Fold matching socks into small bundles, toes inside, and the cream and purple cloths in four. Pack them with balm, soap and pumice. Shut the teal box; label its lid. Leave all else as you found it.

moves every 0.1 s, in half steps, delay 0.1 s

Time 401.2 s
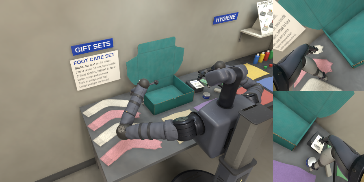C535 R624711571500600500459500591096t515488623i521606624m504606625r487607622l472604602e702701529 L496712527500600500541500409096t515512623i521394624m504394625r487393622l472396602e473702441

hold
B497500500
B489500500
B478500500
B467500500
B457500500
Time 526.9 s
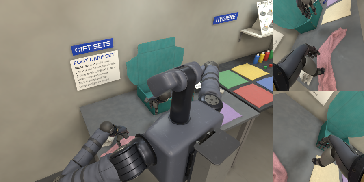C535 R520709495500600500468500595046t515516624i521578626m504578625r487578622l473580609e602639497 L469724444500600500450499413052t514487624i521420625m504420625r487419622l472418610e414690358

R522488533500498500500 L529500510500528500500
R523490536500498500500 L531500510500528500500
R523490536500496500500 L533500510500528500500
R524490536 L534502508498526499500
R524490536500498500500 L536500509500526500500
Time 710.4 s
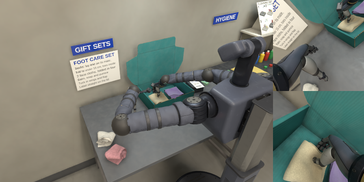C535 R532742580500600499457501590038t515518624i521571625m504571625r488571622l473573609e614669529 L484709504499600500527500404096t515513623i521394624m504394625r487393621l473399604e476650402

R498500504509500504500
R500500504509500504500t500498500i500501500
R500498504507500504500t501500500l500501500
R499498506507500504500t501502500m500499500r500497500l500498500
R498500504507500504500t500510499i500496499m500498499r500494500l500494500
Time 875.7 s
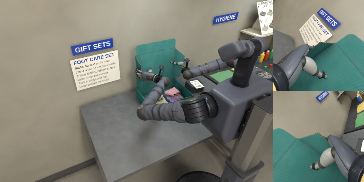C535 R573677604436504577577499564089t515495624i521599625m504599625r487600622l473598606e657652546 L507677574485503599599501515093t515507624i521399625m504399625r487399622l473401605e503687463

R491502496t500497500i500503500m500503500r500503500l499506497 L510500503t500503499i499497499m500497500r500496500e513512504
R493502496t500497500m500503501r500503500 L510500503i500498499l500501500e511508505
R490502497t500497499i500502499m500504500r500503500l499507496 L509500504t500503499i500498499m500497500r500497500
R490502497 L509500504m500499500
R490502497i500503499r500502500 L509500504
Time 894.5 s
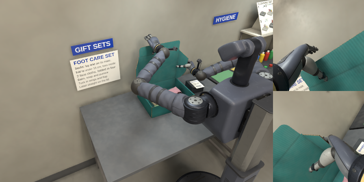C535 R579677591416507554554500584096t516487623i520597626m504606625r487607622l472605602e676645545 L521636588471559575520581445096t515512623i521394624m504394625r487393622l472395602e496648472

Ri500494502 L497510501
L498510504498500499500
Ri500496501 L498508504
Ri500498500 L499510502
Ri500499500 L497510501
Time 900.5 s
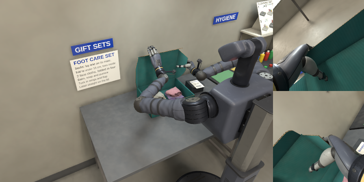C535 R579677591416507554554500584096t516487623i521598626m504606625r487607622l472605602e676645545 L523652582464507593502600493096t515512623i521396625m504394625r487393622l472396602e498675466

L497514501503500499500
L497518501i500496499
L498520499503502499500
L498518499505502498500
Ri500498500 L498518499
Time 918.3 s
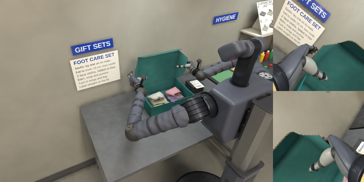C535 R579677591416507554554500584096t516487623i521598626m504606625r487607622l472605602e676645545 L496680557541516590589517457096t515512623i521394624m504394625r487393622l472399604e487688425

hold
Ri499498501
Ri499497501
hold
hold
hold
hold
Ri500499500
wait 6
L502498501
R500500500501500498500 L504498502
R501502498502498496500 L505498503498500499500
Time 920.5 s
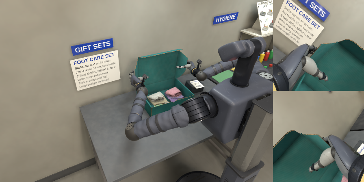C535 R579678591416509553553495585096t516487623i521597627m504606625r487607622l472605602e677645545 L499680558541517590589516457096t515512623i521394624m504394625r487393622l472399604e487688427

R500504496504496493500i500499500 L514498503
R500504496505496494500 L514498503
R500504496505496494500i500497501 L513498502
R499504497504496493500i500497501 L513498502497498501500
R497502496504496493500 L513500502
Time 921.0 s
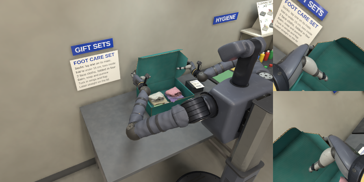C535 R579679590415512551549488586096t516487623i521599626m504606625r487607622l472605602e677644544 L503680559541517590589516457096t515512623i521394624m504394625r487393622l472399604e488689428

R498502495505496494500i499496500 L510498503
R496502494505498494500i499496501 L511500501
R496502494 L509500500
R495500493i499495501 L508500497
R493500492500498500500 L510500498i500502500
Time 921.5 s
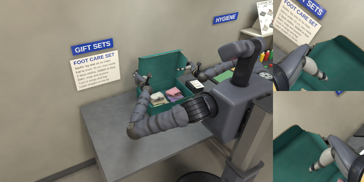C535 R579680589414515550547482586096t516487623i521601626m504606625r487607622l472605602e677644544 L506680559540518590589516457096t515512623i521394624m504394625r487393622l472399604e488689430

R491500491 L510502498i500504501
R491502491i500495501 L510502498i501506502
R491502491 L508500497i501507503
R491500491i500494502 L507502499i500509503
R493500492i501493502 L509502500i500509503
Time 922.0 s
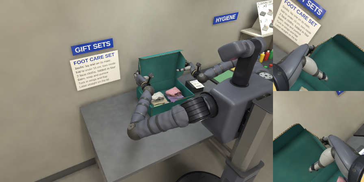C535 R578680587414515549546482587096t516487623i520600625m504606625r487607622l472605602e676644545 L508680559540518590589516458096t515512623i521394624m504394625r487393622l472399604e489690430

R492502494i501491502 L509502500i500509502
R492502494 L509502500
R490500493 L509502500
R489500495 L509502500i500506501
R491500496 L508500502
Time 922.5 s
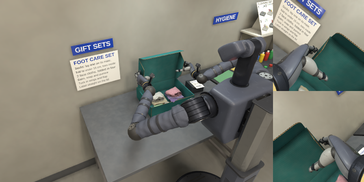C535 R576681585414515549547482587096t516487623i521599626m504606625r487607622l472605602e675645545 L510680558539518590589516458096t515512623i521400625m504394625r487393622l472399604e490692430

R493500496 L506500501i500507502
R493500496 L506502501i499508502
hold
R495500497 L504500500i499509502
R495500497
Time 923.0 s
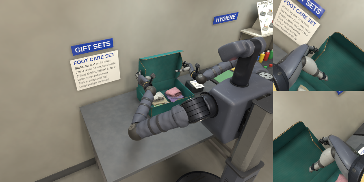C535 R575681585414515549547482586096t516487623i521599626m504606625r487607622l472605602e674645545 L511680559539518590589516458096t515512623i521400626m504394625r487393622l472399604e490692430

R495500497i500492502
hold
Li500508501
Li500507501
Ri501493501
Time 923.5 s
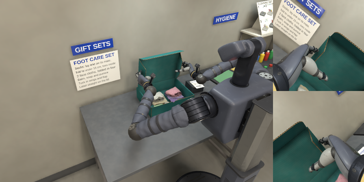C535 R575681585414515550547482586096t516487623i521599626m504606625r487607622l472605602e673645545 L511680558539518590589516458096t515512623i520401626m504394625r487393622l472399604e490692430

Ri501494501
Ri501495501 Li501507502
Li501508502
hold
Li500507501
Ri500494501
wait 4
Ri500494501
Ri500493501
Ri500493502
Ri500492502
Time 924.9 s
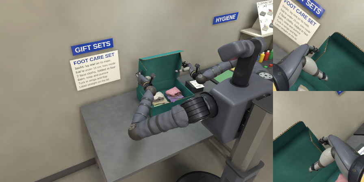C535 R575681585414515549547482587096t516487623i521599626m504606625r487607622l472605602e673645545 L511680559539518590589516458096t515512623i521402626m504394625r487393622l472398604e490692431

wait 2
Ri500493501
hold
Li500507502
Ri501494501
hold
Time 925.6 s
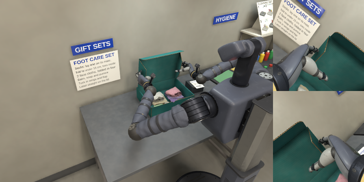C535 R575681585414515549547482587096t516487623i521598626m504606625r487607622l472605602e673645545 L511680559539518590589516458096t515512623i521402626m504394625r487393622l472398604e490692430

Li500506501
Ri500492502 Li500505501
Li500504500
Ri500493501 Li500503500
Ri500493501
Ri500494501 Li500504501
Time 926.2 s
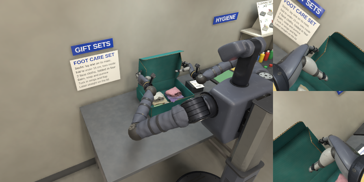C535 R575681585414515549547482587096t516487623i521598626m504606625r487607622l472605602e673645545 L511680559539518590589516458096t515512623i521401626m504394625r487393622l472398604e490692430

R498500495 L504502497i500506502
R498502490 L504504495
R499504488 L506504492i500506501
R501506485 L508506488500502500500
R503508481 L509510487
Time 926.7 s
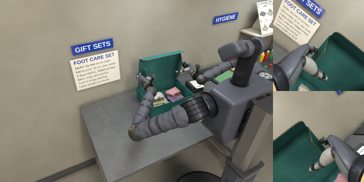C535 R575681583414515549547482587096t516487623i521599626m504606625r487607622l472605602e674645545 L512681557539518590589516458096t515512623i521400626m504394625r487393622l472398604e491693430

R503508479 L509510482
R503510479e498498499 L510512480500502500500e497500483
R504510478498498499500 L511514481i500507502
R503510479 L511514481
R506512478501498498500 L510512480
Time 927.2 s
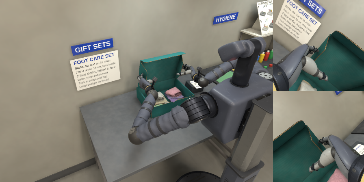C535 R577684578414516549546482587096t516487623i521597626m504606625r487607622l472605602e674646545 L514684552540517590589516457096t515512623i521402626m504394625r487393622l472398604e491694425

R508512479 L509512482
R507512481 L509514482i500503500
R507514481 L509514482i500501500
R505514480 L507514481
R506514483i500498500 L507514481i499500500
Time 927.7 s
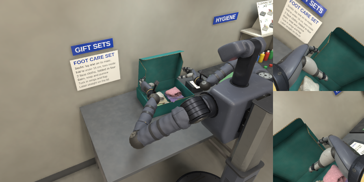C535 R579688572414516548545481587096t516487623i521594627m504606625r487607622l472605602e674648545 L516688547540518590589517457096t515512623i521404627m504394625r487393622l472398604e492696420

R506516483i500505499 L506516483i500496499
R508516484i500511498 L506516483i500491498
R508516484i500512497 L506516483i501491498
R508516484 L505516485i500494498e514516480
R505516485 L505516485e519520480
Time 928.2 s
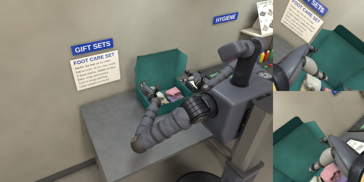C535 R581692567414516548545481587096t516487623i521603625m504606625r487607622l472605602e674652545 L518692542540518590589516457096t515512623i521396625m504394625r487393622l472398603e494698415

R505518485 L507516486e516516481
R505518485 L507518486e511512481
R505516485 L505518485e513512482
R504516487 L504518487e518516482
R504514491 L504514491e519516485
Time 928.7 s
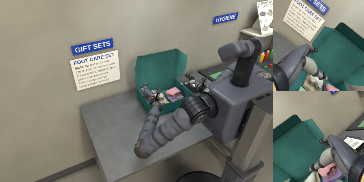C535 R582697563414516548545481587096t516487623i521601626m504606625r487607622l472605602e673655545 L520697538540518590589516457096t515512623i520399626m504394625r487393622l472398603e498703410

R504512493 L504512493e517516488
R503510495 L501508494
R503506495 L503508495
hold
hold
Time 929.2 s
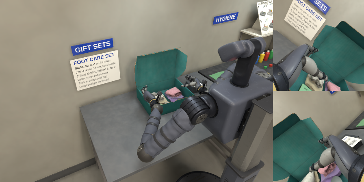C535 R583699561414516548545481587096t516487623i521601626m504606625r487607622l472605602e672658544 L521700536540518590589516457096t515512623i520399626m504394625r487393622l472398603e502706407

R500500500
hold
hold
R500500500
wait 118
R506496505499498502500t500501500 L494494499500502500500r500501500
R513490511i500501500m500499500r500499500l500499501 L485490499t500499500i501497499m500501500r500502500l500499499
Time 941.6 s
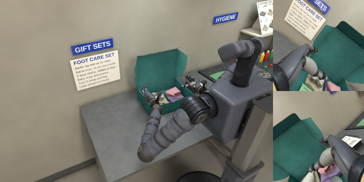C535 R583699561414516548545481587096t515487623i521604625m504606625r487607622l472605602e672658544 L521700536540518590589516457096t515512623i520399626m504394625r487393622l472398603e502706407

R518486513498496504500 L478486500499502497500
R523484518498494504500t499502501i500499500m500498500r500498500l500498501 L471482499499502497500t500498501i500498500m500502500r500502500l500499500
R529480523498494504500 L465476499499504497500i500498499l499498499
R533476527497494505500t500503501i500498501m500498500r500498500l500499500 L461474499497506496500t500498501i500499500m500503500r500502500l499499500
R535472533496492507500m500498500 L453472500497506496500
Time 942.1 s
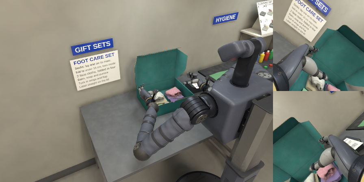C535 R588695566411514544542484589096t515489623i521603625m504604625r487604622l472601604e682653543 L514695536543517589588515454096t515511623i521398625m504395625r487396622l472398604e496700406

R538470536495490506500t500503501i500498501m500497500r500497500l500501500 L450470502497506496500t500497501i500502501m500503500r500503500
R537470538495488506500t500506501i500496501m500499500 L448468506498506495500t500494502i500504501m500501500l500501500
R536470540496488507500t500503500i500497500m500497500l499501500 L447468508498506495500t500497500i500504500m500503500l500501501
R531472542496490507500t500504501i501500500m500499500r500498500e559496466 L451470509495506496500t500497501i500501500m500501500r500502500
R528474543496490507500t500509501i500498500m500496500r500497500l500498501e554504466 L454472511495506496500t500492501i500503501m500503500r500503500l499500500
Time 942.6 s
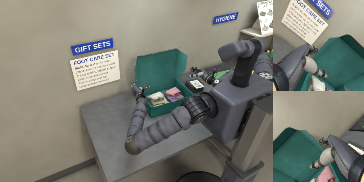C535 R598687576407510535534490594089t515496625i521599626m504601625r487601622l472600604e700645536 L500687537549517585585509449090t516505625i521401626m504399625r487399622l473401605e486686405

R527476540496490509500t500502500i500499500m500499500 L458472513497506496500t499500500i500500499m500501500l500501500
R521476539496490509500t500507501i500496501m500498501r500497500l500499501 L461474516497506496500t500495500i500504500m500502500r500503500l500502501
R515476538495490506500t500495499i500501500m500499500 L464476520496506494500t500503499i500499499m500503500l500499500
R510478538495490506500t500502500i500498500m500497500r500497500l500498501 L467478522496506494500t500501500i500499500m500501500r500503500l500502501
R507480537496490507500t500497499i500500499 L472480524497506496500t500494501i500504501m500503500
